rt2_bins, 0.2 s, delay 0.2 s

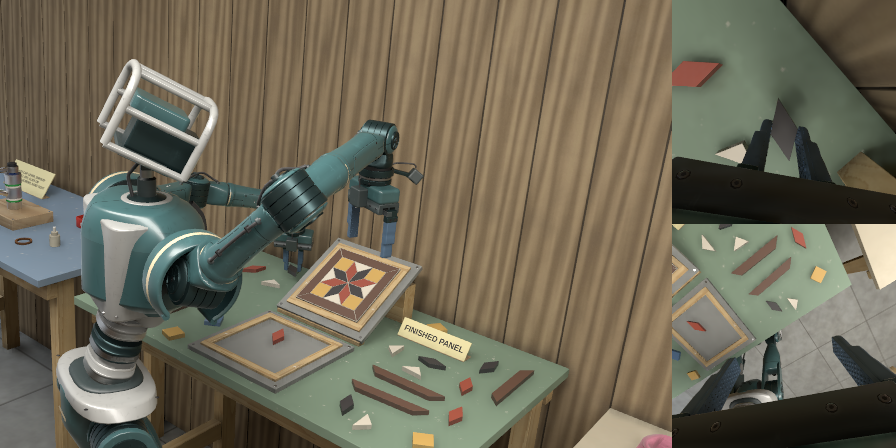R 383 -292 401, 0 0 -100, 0 -100 0, 110. L 608 408 47, 11 14 -98, 79 -61 0, 29. Base. Camera -456 -1486 923, 51 80 -32, 86 -51 8

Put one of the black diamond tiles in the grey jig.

0 128 128 128 128 128 128 0 93 105 130 127 127 167 193 128 128 128
